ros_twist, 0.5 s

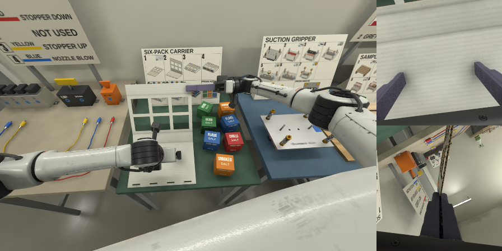R 603 -145 220, 19 98 -1, -80 16 57, 2. L 413 21 37, 38 -8 -92, -20 -98 0, 128. Base. Head -15 52. Camera 143 -19 577, 60 -16 -79, -26 -97 0

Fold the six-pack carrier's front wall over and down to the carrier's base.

right_twist: {linear: {x: -0.109, y: 0.021, z: 0.003}, angular: {x: -0.13, y: -0.71, z: 0.00}}
right_gripper: {position: 0.000}
left_twist: {linear: {x: 0.007, y: -0.002, z: -0.038}, angular: {x: 0.02, y: 0.09, z: 0.00}}
left_gripper: {position: 0.128}
cmd_vel: {linear: {x: 0.000, y: 0.000}, angular: {z: 0.000}}
head: {pan: 0.00, tilt: 0.00}
